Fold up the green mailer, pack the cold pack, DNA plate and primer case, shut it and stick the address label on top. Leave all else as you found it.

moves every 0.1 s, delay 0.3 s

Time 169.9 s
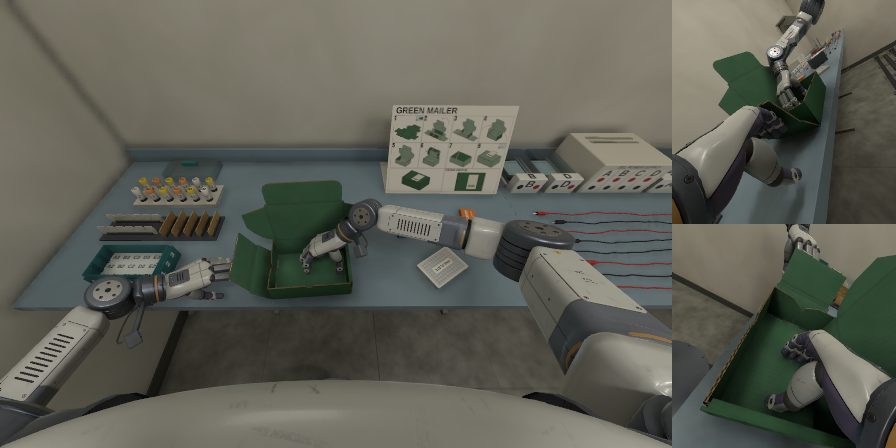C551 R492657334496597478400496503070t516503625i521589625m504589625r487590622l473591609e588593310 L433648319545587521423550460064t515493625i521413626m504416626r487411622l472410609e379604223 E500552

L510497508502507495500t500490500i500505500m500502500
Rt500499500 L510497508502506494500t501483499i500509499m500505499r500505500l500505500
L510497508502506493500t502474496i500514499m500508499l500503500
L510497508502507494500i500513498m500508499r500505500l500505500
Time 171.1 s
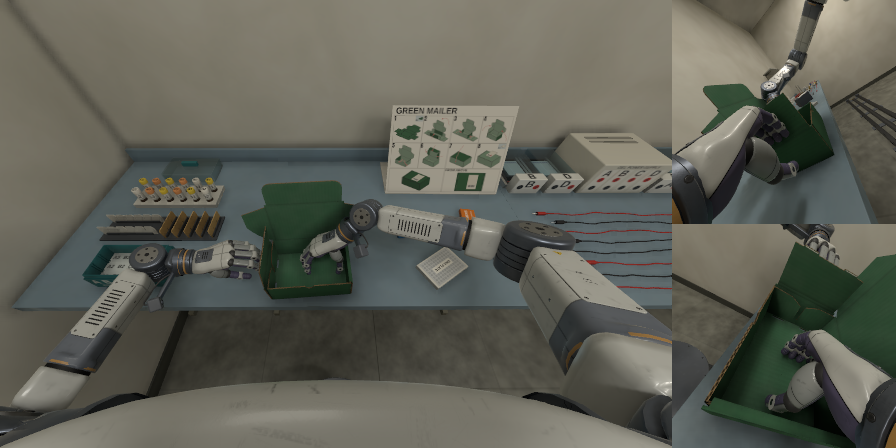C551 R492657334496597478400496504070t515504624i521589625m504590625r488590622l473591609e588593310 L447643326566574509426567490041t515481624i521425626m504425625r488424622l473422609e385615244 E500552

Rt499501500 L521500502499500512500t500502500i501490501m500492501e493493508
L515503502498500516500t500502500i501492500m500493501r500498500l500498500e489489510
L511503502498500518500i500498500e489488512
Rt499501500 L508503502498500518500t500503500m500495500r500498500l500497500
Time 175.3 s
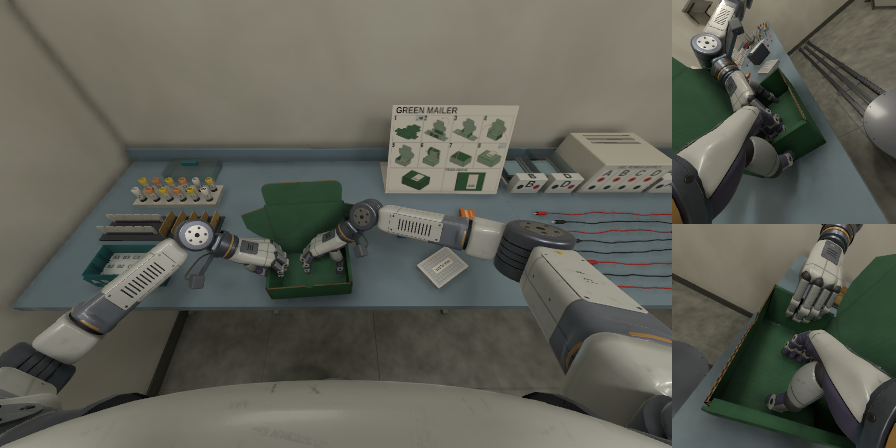C551 R492657334496597478400496504070t515504625i521589625m504590625r488590622l473591609e589593310 L458651329516599501402517493015t515464622i521435625m504433624r488434622l472433609e382608263 E500552

Rm500499502
L500499501
hold
Rt497503499
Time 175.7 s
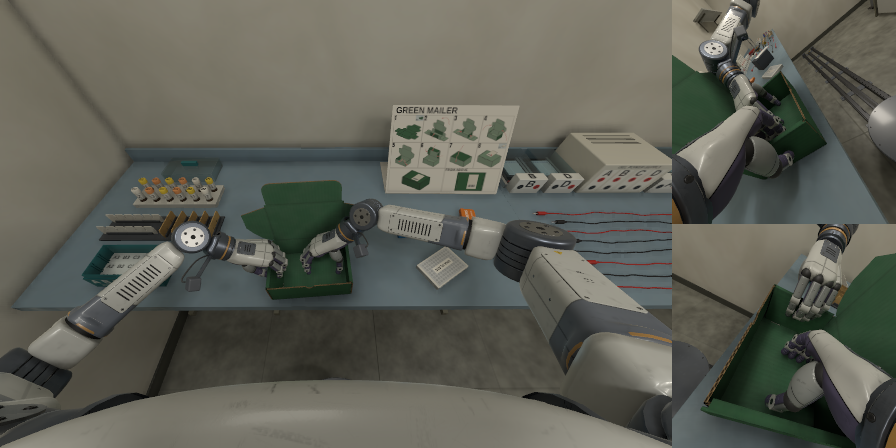C551 R492657334496597478400496504070t515504625i521589625m505590625r488590622l473591609e588593310 L458650328520598501402521494015t515465622i521436625m504435624r488435622l472436609e381608261 E500552

hold
hold
hold
Rm499499502
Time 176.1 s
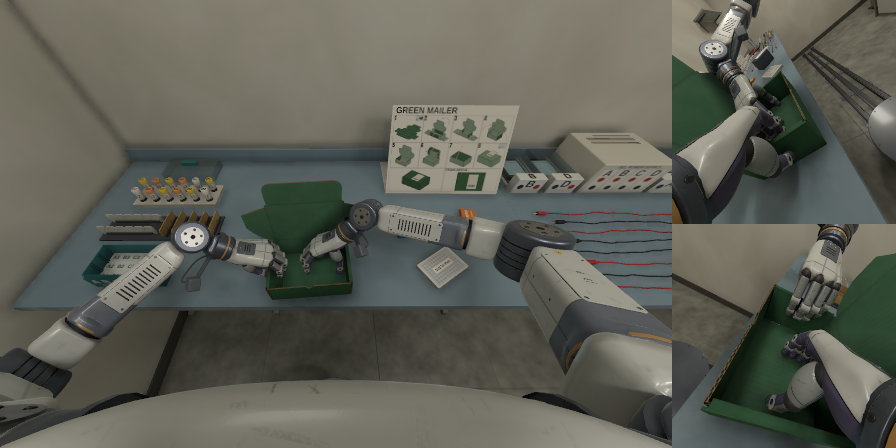C551 R492657334496597478400496504070t515504624i521589625m504590625r488590622l473591609e588593310 L458650328521598502402521494014t515465623i521436625m504435624r488435621l472436609e381608261 E500552

Rt498503501
hold
Rt499503501
hold
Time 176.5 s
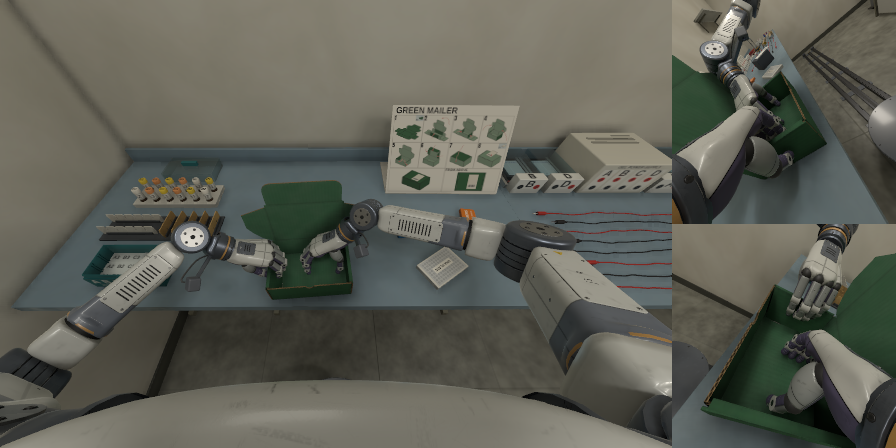C551 R492657334495597478400496504070t514504624i521589625m504590625r488590621l473591609e589593310 L458650328521598502402521494013t515464623i521437625m504436624r488436621l472436609e381608261 E500552

hold
Rt500503500
Lt504478491i499516494r499501500
hold
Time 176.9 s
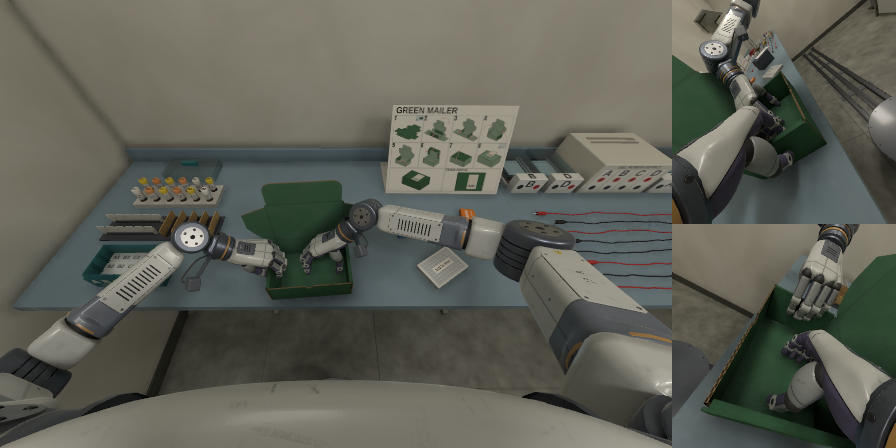C551 R492657334496597478400497503069t514505624i521589625m504589625r488590622l473591609e588593310 L458650328521598502402521494012t515464622i521438625m504436623r488436621l472436609e381608261 E500552

Rm500499502
hold
Rt501502501
hold
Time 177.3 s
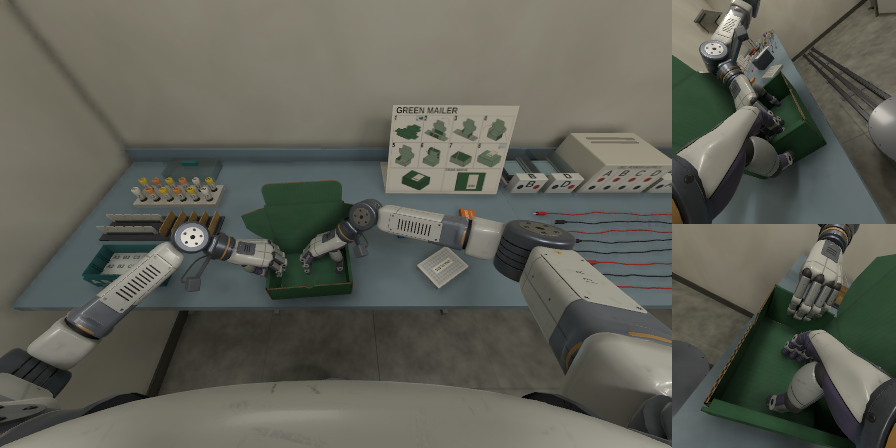C551 R492657334496597478400497503069t514505624i521589625m504589625r488590622l473591609e588593310 L458650328521598502402521494012t515464623i520438625m504437623r487436621l472436609e381608261 E500552

hold
R504515496498499497500
hold
Rt501502500
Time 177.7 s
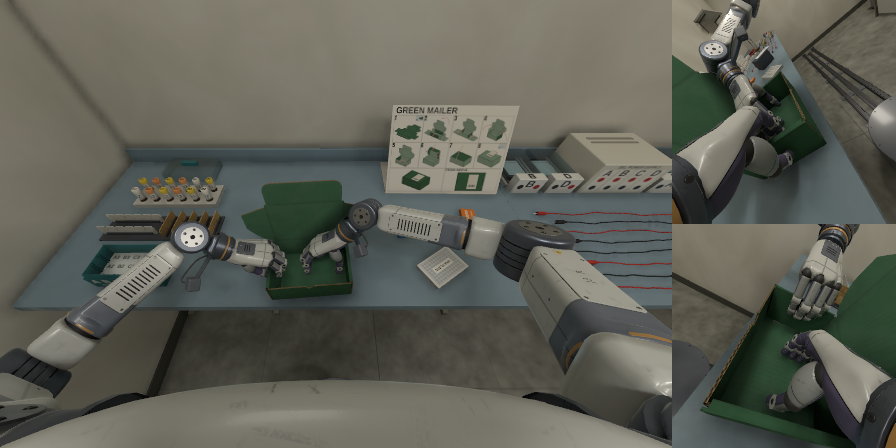C551 R492657334496597478400497503069t514505625i521589625m504589625r488590621l473591609e588593310 L458650328521598502402521494012t515464623i520438624m504437623r487437621l472436609e381608261 E500552

hold
Lt504476490i500517494m501504499l500502500
hold
Rt501502500
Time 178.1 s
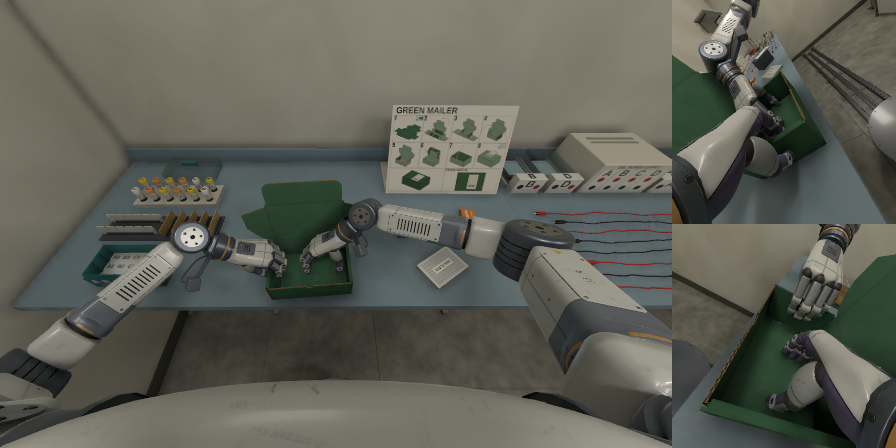C551 R492657334496597478400497503069t515505625i521589625m504589625r488590622l473591609e588593310 L458650328521598502402521494011t515464623i520438624m504437623r487437621l472436609e381608261 E500552

Lm500503499r501503499
Ll501502499
hold
Rt502502500m499500502
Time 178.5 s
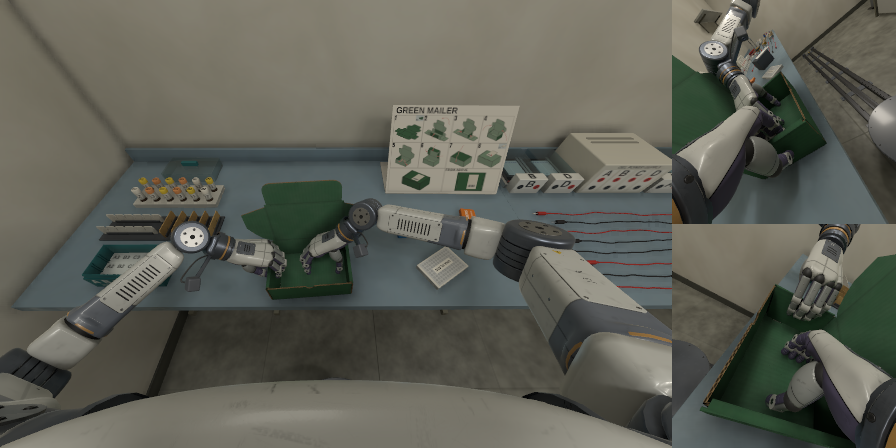C551 R492657334496597478400497503069t515504625i521589625m504589625r488590622l473591609e588593310 L458650328521598502402521494010t515464623i520439625m505438623r487437621l472437609e381608261 E500552

hold
hold
Lr500501500l499500500
hold
